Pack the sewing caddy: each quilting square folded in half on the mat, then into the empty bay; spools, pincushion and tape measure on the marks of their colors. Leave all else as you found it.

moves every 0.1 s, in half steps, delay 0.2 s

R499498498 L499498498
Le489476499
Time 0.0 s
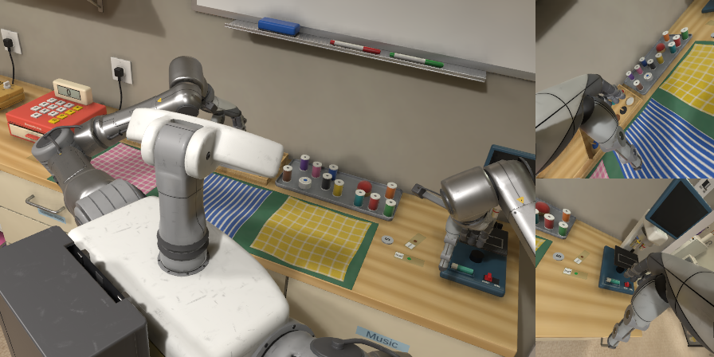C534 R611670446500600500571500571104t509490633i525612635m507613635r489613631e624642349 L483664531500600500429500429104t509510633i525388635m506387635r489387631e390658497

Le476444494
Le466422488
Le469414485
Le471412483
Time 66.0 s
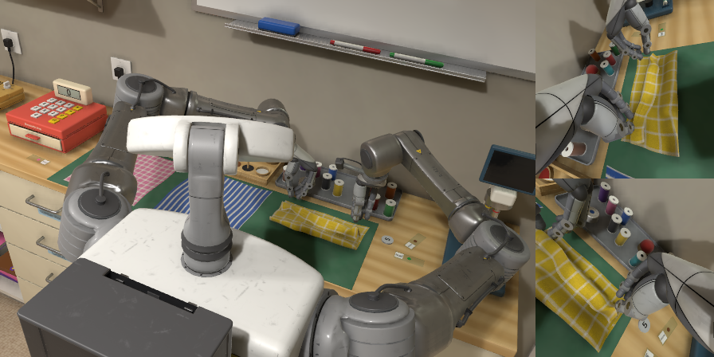C534 R572699507493597476524525594006t517540634i525561635m507563635r488563632e616651421 L533698526486598486404483476005t517461634i525439636m506438635r489438631e435622500

R487500481508498498500 L494502479513472501500
R485500481505500497500 L494504479510470499500
R484500479505500497500 L494504479508470498500
R484502479505500497500 L494504479505470497500e498506501
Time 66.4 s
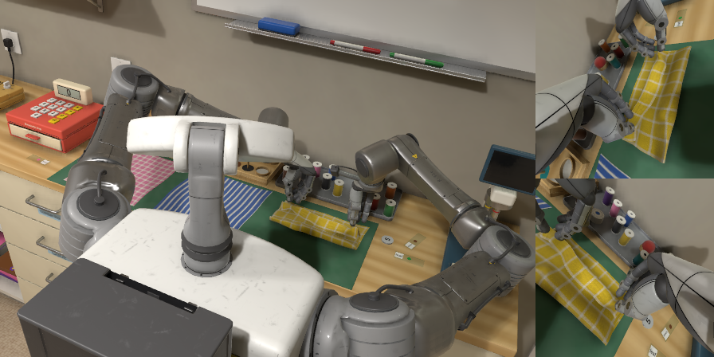C534 R569700503495598482523519595006t517539634i525562635m507562635r488563632e618652418 L532699522487599493413485453006t517461634i525439635m506438635r489438631e432619499

R484502479506500498500 L494504479503470497500
R482504480506500498500 L495506481501470498500
R483504482506500498500 L495506481501470498500
R483506482506500498500 L495510481503470497500
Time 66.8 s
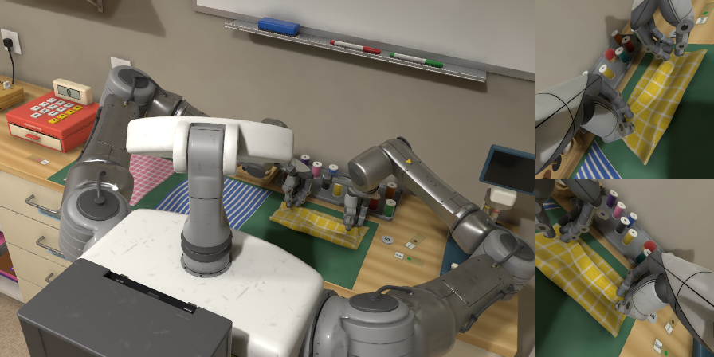C534 R566701499497599487524514596006t517539634i525562635m507562635r488563632e619653416 L531701518491599492425488434006t517461634i525439635m506438635r489438631e430620500

R485510481506500498500 L495512483503470497500
R490516484506500498500 L496518485501472498500
R493522487506500498500 L497522488503476497500
R496522491504500499500 L497522490504486499500
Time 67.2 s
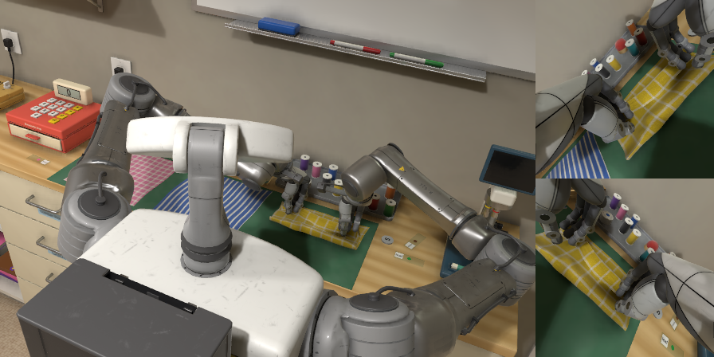C534 R564703497498600491524510597006t517539634i525562635m507562635r488563632e620654414 L530703515495600493439491421006t517461634i525439635m506438635r489438631e431625500

R497518497504498499500 L498520494502494499500
R499510498
L498502499
L498498499
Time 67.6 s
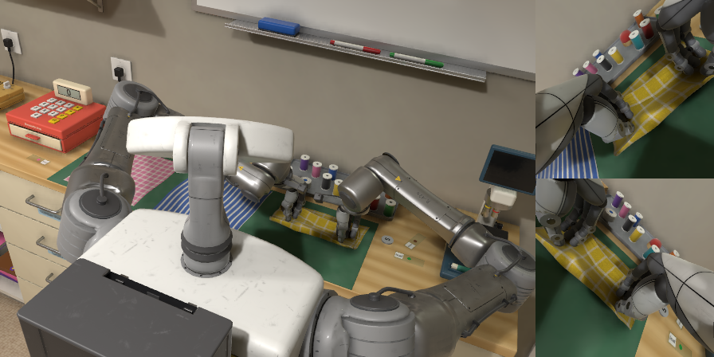C534 R563707496499600493523507597006t517540634i525562635m507562635r488563632e620657413 L530707514496600494445493417006t517461634i525439635m506438635r489438631e431629500

hold
hold
hold
L500498500
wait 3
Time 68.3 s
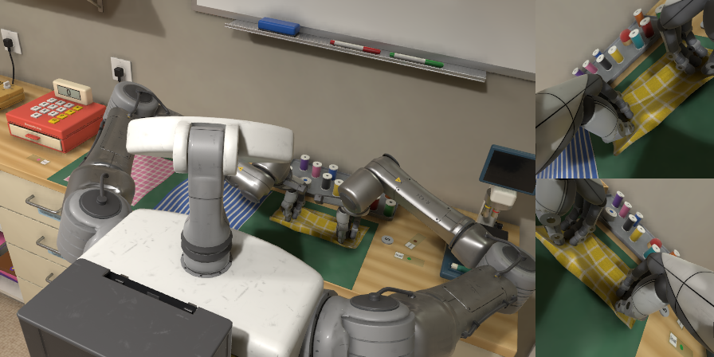C534 R563707496499600493523507597006t517540634i525562635m507562635r488563632e621657413 L530707515496600494445493417006t517461634i525439635m506438635r489438631e431629500

R501498502 L501500502502498499500
R502498506 L502500506
R505498511 L505498511
R506498515502500499500 L506498515502500499500e513496501
R506498517504500499500e495510503 L506498517
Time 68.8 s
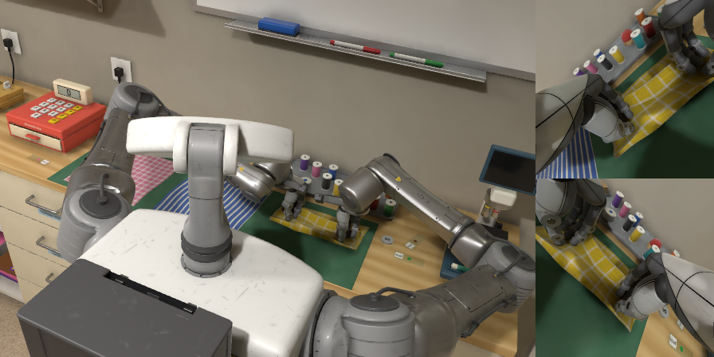C534 R564707498499600493523507597006t517540634i525562635m507562635r488563632e620657413 L531708517496600495446493416006t517461634i525439635m506438635r489438631e432629501

R508498516 L508498516501502498500
R508500516504500499500 L508500516503500497500
R507496521 L507496519
R507500519504500499500 L506498517503500497500
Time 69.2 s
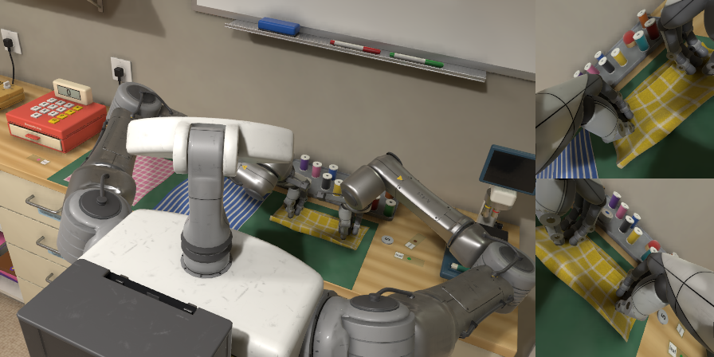C534 R566707502499600495523505597006t517540634i525562635m507562635r488563632e619657414 L533707520497600496445495416006t517461634i525439635m506439635r489438631e433629501

R507498519 L507498519
R509498518504502499500 L506500517504500499500
R509498518506500498500 L508498516504500499500
R508496516506500498500 L509498518503500497500
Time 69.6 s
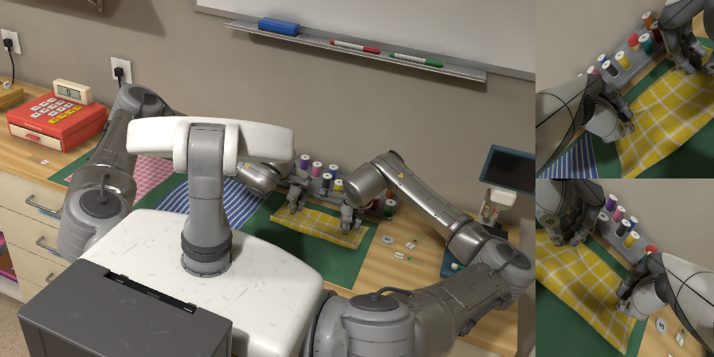C534 R567707506500600497524503597006t517540634i525562635m507562635r488563632e618657416 L534708525498600498445497416006t517461634i525439635m506439635r489438631e434630501

R508496516 L506496517505500497500e506504500
R506490515504500499500 L506490515505500497500e506498500
R505484513506500498500 L505484511503500497500
R505480511 L504482507503500497500
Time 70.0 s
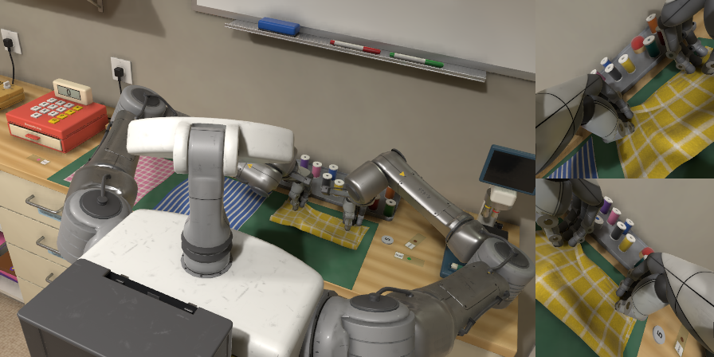C534 R570706511501600501523499597006t517540634i525562635m507562635r488563632e618657416 L536706529501600501445501416006t517461634i525439635m506439635r489438631e435631501

R504484507504500501500 L502484506
R502486506 L502486506
R501490504502500499500 L501488504502500499500
hold
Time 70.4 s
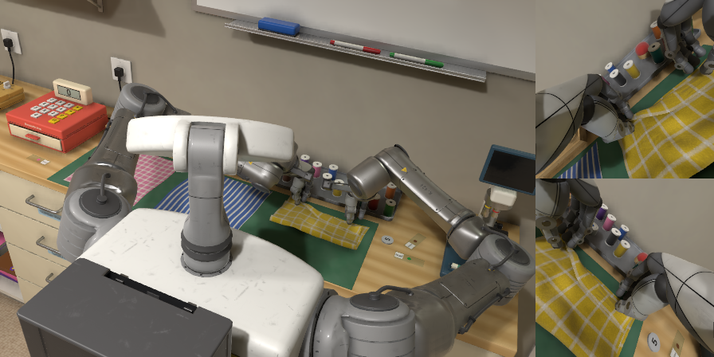C534 R570704513500600503524497597006t517540634i525562635m507562635r488563632e618656417 L537704531502600502445503416006t517461634i525439635m506439635r489438631e435629501

R499496498
hold
hold
R498496492t500498500i500502500m500502500r500502500 L494496491t500502500i500498500m500498500r500498500
R498492484500502500500t499494500i500506500m500506500r500506500 L486492485500498500500t499505500i500494500m500494500r500494500
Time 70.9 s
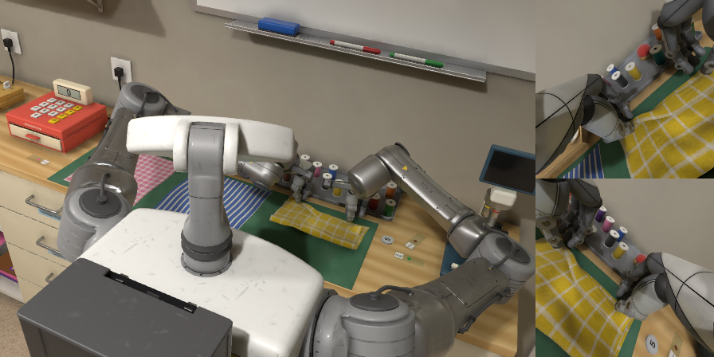C534 R571703513501600503524497597006t517539634i525562635m507562635r488563632e618655417 L537703531502600503445503417006t517461634i525439635m506439635r489438631e435629501

R495490472t499491500i500509500m500509500r500509500 L479488476t499508500i500491500m500491500r500491500
R495488466500504500500t498490500i500510500m500510500r500510500 L474488470500496500500t498510500i500490500m500490500r500490500
R494490460498504501500 L470492464498496501500t499507500
R493492456498504501500 L467494461498496501500e481490497
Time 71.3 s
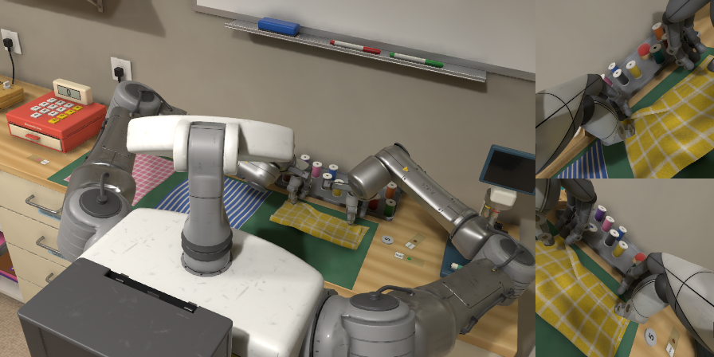C534 R570701508501600503525496597023t515531634i525570635m507570635r488571632e620654414 L533701527502600503447504416022t515468634i525430635m506430635r489429631e431628500

R492496453498504501500 L469496459498496501500
R490498453500504500500 L469498459498496501500
R491506457499504498500e507512486 L473506461501496502500
R490514463498504499500 L479514466501496502500
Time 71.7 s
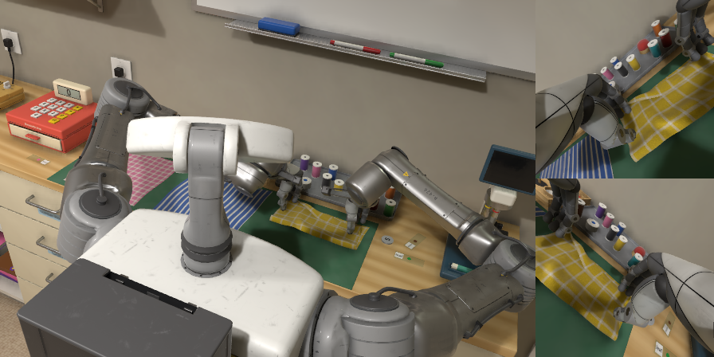C534 R568701499501600503528497596030t515528634i525574635m507574635r488575632e623654410 L526701518502600502449503414029t515472634i525427635m506427635r489426631e425627500

R491516473 L487516474
R495512481 L491512482
R497506488 L495506489
hold
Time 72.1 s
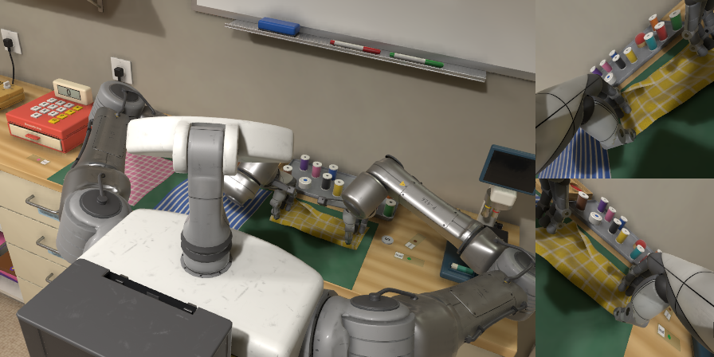C534 R567704493501600503530497595030t515528634i525574635m507574635r488575632e624656408 L523704513501600503451503413029t515472634i525427635m506427635r489426631e424629500

hold
hold
R498502499 L499502498
R497506497 L499508496
R497512495 L497514495
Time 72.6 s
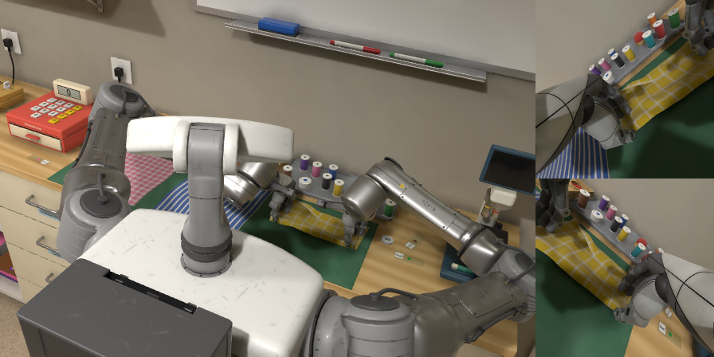C534 R567704492501600502530498595030t515528634i525574635m507574635r488575632e624657408 L523705512501600502451503413029t515472634i525427635m506427635r489426631e424630500

R496516493 L497514497
R497514495 L497512497
R497508497 L499510496
R499504496
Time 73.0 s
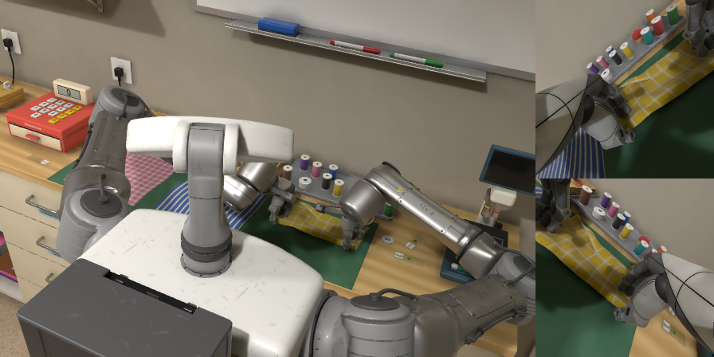C534 R566708491501600502530498595030t515528634i525574635m507574635r488575632e624658408 L523708512501600502451503413029t515472634i525427635m506427635r489426631e424632500

hold
R499500498
Lm501500500
Rt500502500m500499500r500497500 Lt500498500i500502500m500502500r500502500
